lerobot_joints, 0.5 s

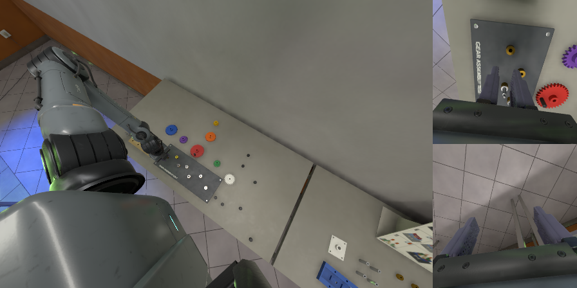R joints -37 91 -57 119 5 -28 88, 20 -440 95, 0 0 -100, 0 100 0, 94. L joints -41 87 -37 121 -14 -32 20, 87 416 96, 0 0 -100, 97 26 0, 23. Torso joints 621. Base. Head 54 69. Camera 193 45 928, 21 29 -93, 81 -59 0
{"right_j1.pos": -37.0, "right_j2.pos": 90.6, "right_j3.pos": -57.5, "right_j4.pos": 119.0, "right_j5.pos": 5.1, "right_j6.pos": -28.4, "right_j7.pos": 88.0, "right_grip.pos": 100, "left_j1.pos": -41.1, "left_j2.pos": 86.9, "left_j3.pos": -37.2, "left_j4.pos": 120.7, "left_j5.pos": -13.8, "left_j6.pos": -32.4, "left_j7.pos": 20.2, "left_grip.pos": 24, "t1.pos": 621.0, "forward.pos": 0.0, "left.pos": 0.0, "turn_left.pos": 0.0, "pan.pos": 54.1, "tilt.pos": 68.8}

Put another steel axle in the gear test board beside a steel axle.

{"right_j1.pos": -37.0, "right_j2.pos": 90.6, "right_j3.pos": -57.5, "right_j4.pos": 119.0, "right_j5.pos": 5.1, "right_j6.pos": -28.5, "right_j7.pos": 87.9, "right_grip.pos": 100, "left_j1.pos": -48.1, "left_j2.pos": 97.0, "left_j3.pos": -46.8, "left_j4.pos": 109.7, "left_j5.pos": 5.3, "left_j6.pos": -15.0, "left_j7.pos": 18.6, "left_grip.pos": 27, "t1.pos": 621.0, "forward.pos": 0.1, "left.pos": 0.1, "turn_left.pos": 0.0, "pan.pos": 53.9, "tilt.pos": 68.8}
